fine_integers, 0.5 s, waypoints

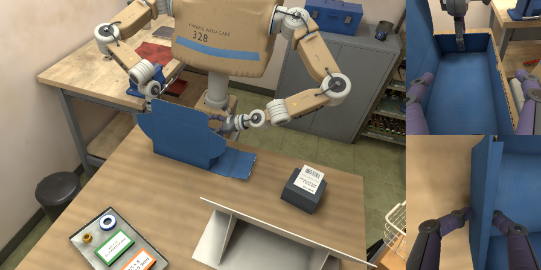R 357 -122 31, 0 17 -98, 1 98 17, 3, tips 0 -7 144, 0 12 145. L 324 55 114, -1 -88 -48, -100 1 1, 120, tips 0 70 146, 0 -67 147. Base. Camera 1158 334 887, -69 -24 -68, -36 93 4
35727,-12241,3145,146,31270,2732,297,0,-742,14361,0,1215,14473,32435,5479,11406,15596,-15696,9197,12000,0,6977,14648,0,-6683,14689,0,0,0

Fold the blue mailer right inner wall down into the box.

35733,-12402,3010,217,31275,2737,0,0,1045,13371,0,-1503,13040,34138,-5622,11255,16059,-16114,8798,9422,0,5578,14660,0,-5306,14677,-5,-1,-1
